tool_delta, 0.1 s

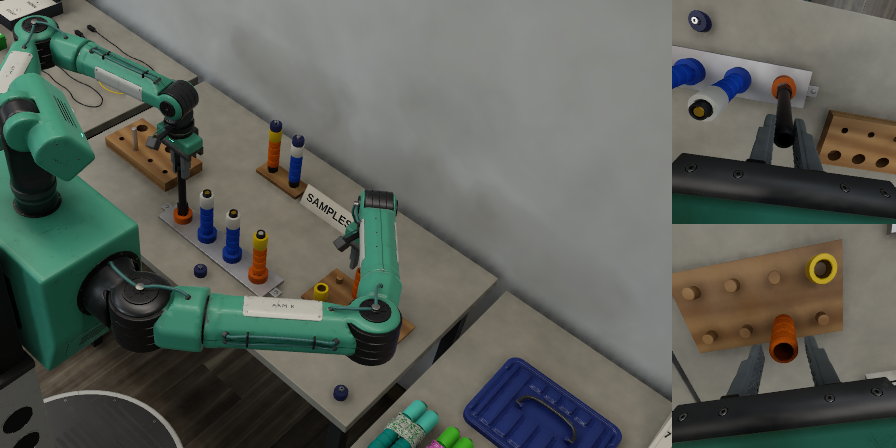R 224 1376 1222, 0 100 0, -76 -1 66, 46. L -223 1304 1435, 1 100 0, -75 1 66, 19. Base. Camera 1477, 8 71 70, 99 -12 0

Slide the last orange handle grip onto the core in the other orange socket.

R500500515500500500500 L500500511500500500494 B500500500
